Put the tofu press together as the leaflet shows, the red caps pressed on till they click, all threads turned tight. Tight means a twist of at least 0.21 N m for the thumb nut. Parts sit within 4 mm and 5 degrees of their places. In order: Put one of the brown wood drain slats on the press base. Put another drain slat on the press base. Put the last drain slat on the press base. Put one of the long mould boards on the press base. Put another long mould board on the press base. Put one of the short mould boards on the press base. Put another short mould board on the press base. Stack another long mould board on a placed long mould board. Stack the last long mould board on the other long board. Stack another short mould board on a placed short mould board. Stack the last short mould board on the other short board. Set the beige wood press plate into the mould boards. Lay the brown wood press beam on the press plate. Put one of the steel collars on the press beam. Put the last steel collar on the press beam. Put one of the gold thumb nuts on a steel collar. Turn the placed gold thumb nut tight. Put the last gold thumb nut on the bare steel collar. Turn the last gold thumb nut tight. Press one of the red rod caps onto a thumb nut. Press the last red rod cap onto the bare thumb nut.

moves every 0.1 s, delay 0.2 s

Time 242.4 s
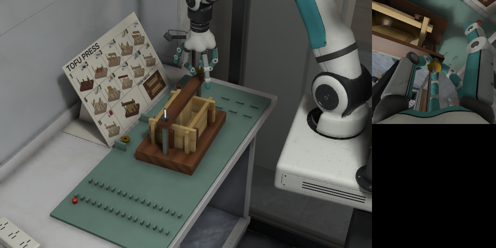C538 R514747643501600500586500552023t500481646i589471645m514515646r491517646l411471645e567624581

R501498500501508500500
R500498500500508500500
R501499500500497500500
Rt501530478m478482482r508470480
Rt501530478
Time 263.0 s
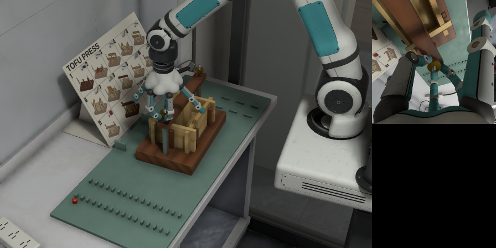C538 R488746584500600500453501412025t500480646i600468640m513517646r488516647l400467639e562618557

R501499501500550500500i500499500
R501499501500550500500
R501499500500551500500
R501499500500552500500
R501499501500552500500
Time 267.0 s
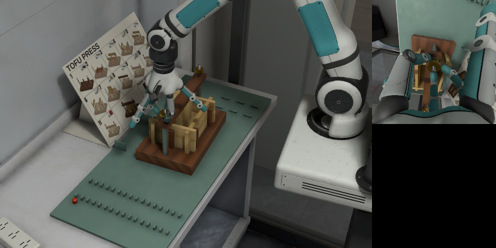C538 R488746584500600500447500584034t500475646i610464632m515520646r485521646l390465632e562618558

R501499500500449500500
R501499501500449500500i504499496
R502499501500449500500l498500498
R501499500500449500500i503499497
R501499500500450500500i503499497l498499498
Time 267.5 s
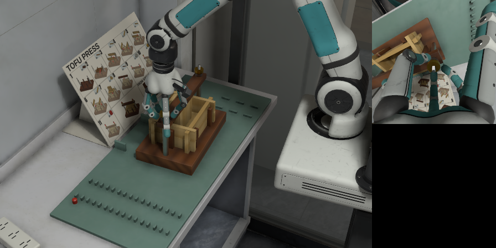C538 R488746584501600500400501504034t500475646i611464631m515520646r485521646l389464631e562618557

R501500500500450500500l497499497
R501500501500449500500
R502499501500449500500l499500499
R502499501500449500500l499500499
R501499500500449500500
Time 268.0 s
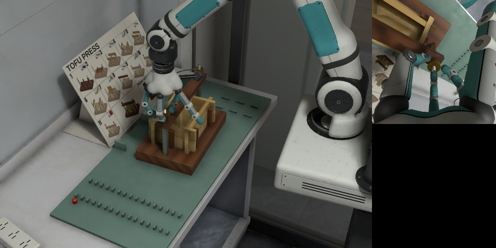C538 R488746584500600500441500419034t500475646i611464631m515520646r485521646l388464630e562618557

R501499500500449501500l498499498
R501499500500450501500
R502499501500450500500
R501499501500449500500l499500499
R501499500500449500500
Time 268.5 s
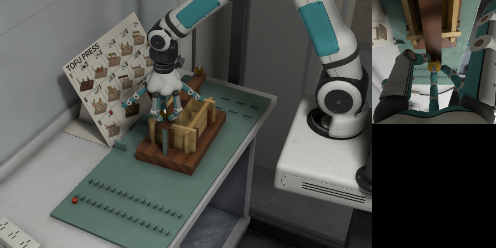C538 R488746584500600500533500406034t500475646i612464630m515520646r485521646l387463630e562618557

R501499500500463500500
R502499500500484500500
Rl498499498
R501499501
Ri501500499m500501500l499499498
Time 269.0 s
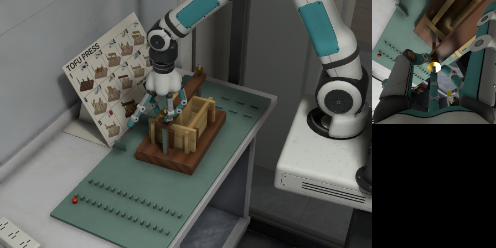C538 R488746584500600500582500443034t500475646i612464630m515520646r485521646l389464631e562618557

Rt500503500m498498500r502497500
Rt500505500r503496500
R501499500500501500500i502499498m498497500
R501499500500502500500t500505500m497497500r503496500l499500500
R502499501500503500500t500499500m497497500r503496500
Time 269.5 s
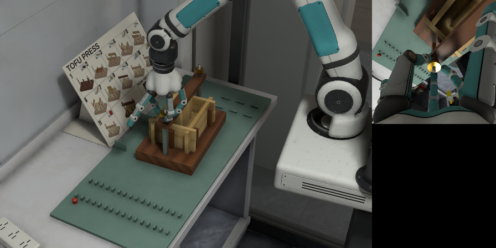C538 R488746584500600500582500443029t500478646i610464632m514519646r487518647l388463629e562618557

R502499501500506500500t500502499m499499499r501498499
R501500500500519501500t500506497i499500500m498497498r503495497l503501503
R501500500500536501500t500511494i496502504m496495496r505493495l506502506
R501499501500547500500t500509495i493502506m497496497r503494496l507502506
R501499501500550500500t500509495i493502505m496495497r503493496l507502506
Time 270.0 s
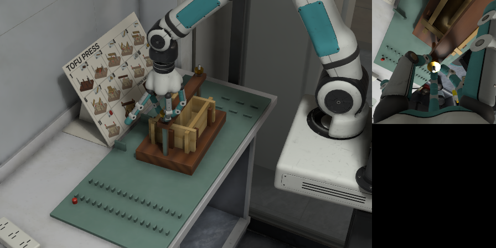C538 R488746584499600500567501426026t500479647i610464631m513517646r488517647l388464630e562618557

R501499500500550500500t500510495i494502505m495494496r504491495l506502505
R501499500500550500500i495502504m495494497l506502505
R501499500500551500500i494502504l505502504
R501499500500551500500i497501502
R501499500500550500500
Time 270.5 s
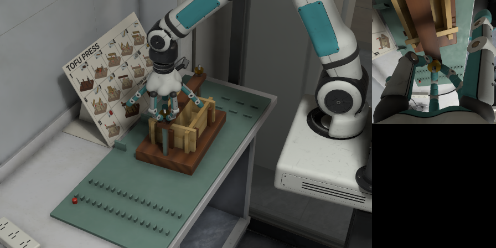C538 R488746584500600500478501402025t500480646i602467639m513517646r489517646l397467638e562618557

R501499501500550500500i498501501l501500501
R501499501500550501500
R501499500500550501500
R501499500500551500500i497501502r503491496
R501499501500552500500
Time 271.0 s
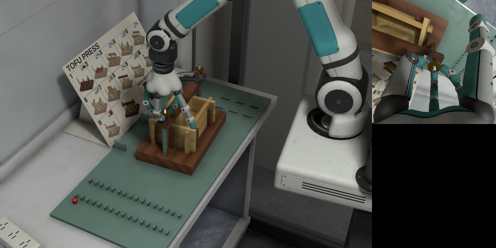C538 R488746584500600501408500462024t500480646i597469642m512517646r488517646l400467640e562618557

R501499501500552500500
R501499500500553501500
R501499501500553501500
R501499501499553500500
R501499501499553500500
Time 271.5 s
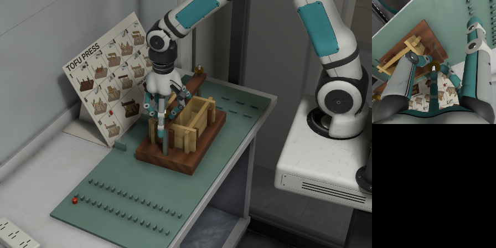C538 R488746584500600500418500557024t500480646i594470643m512517646r488516646l400467640e562618557

R501499501500553500500
R501499500500552500500
R501499500500551500500
R502499501500551500500
R502499501500551500500
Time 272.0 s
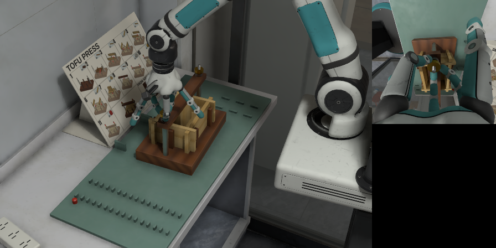C538 R488746584501600499504501600024t500480646i594470644m512517646r488516646l400467640e561619558

R501499500500551500500
R501499500501550500500
R501499500501550500500
R501499500500550501500i500500499m497494496l501500500
R501499501500550501500
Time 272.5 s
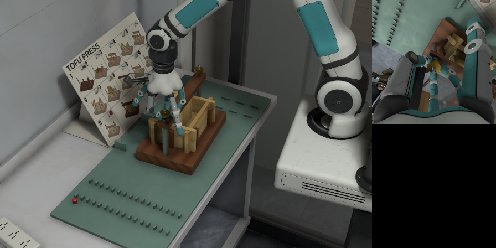C538 R488746584500600500584500554024t500480646i594470644m512517646r488516646l400467640e561619558

R501499501500537500500l501501501
R501499500500517500500i497501501m497494497l504502502
Ri495501502
Ri496501502l502500501
Rt500509496l503501501
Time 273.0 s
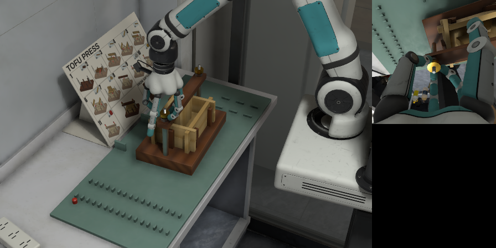C538 R488746584500600500600500494025t500480646i592470643m512517645r488517646l403469642e562618558

R501499501500499500500t500504498i501500500m498497499r502496498l501500501
R501499501500498500500t500499500i502500499m500500499r500500501l500501500
R501499500500485500500m500501500r500501500l498500499
R501499500500465500500t500499500m501501500r500501500
R501499501500452500500r500501499
